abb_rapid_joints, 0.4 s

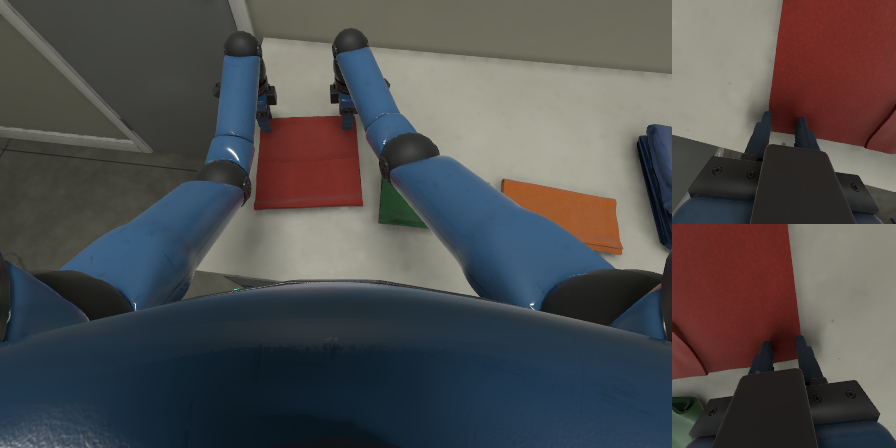R joints -17 51 41 0 -92 -75, 674 -32 838, 0 0 -100, 100 4 0, 35. L joints -2 41 59 0 -100 -86, 666 199 838, 0 0 -100, -100 -4 0, 35. Torso joints 625. Base. Head 0 69. Camera 86 0 1525, 36 0 -93, 0 -100 0
T_ROB_R: MoveAbsJ [-17.2,50.5,41.5,0.1,-92.1,-75.4], vmax, fine, tool0;
T_ROB_R: g_MoveTo 34.6;
T_ROB_L: MoveAbsJ [-1.7,41.1,59.4,0.1,-100.5,-85.8], vmax, fine, tool0;
T_ROB_L: g_MoveTo 35.1;
Set_torso [625.1];
Set_base [0.0,0.0,0.0];
Set_head [-0.1,68.8];

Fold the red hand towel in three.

T_ROB_R: MoveAbsJ [-17.1,51.7,37.2,0.1,-89.1,-75.4], vmax, fine, tool0;
T_ROB_R: g_MoveTo 33.7;
T_ROB_L: MoveAbsJ [-1.6,41.3,57.8,0.1,-99.1,-85.8], vmax, fine, tool0;
T_ROB_L: g_MoveTo 33.1;
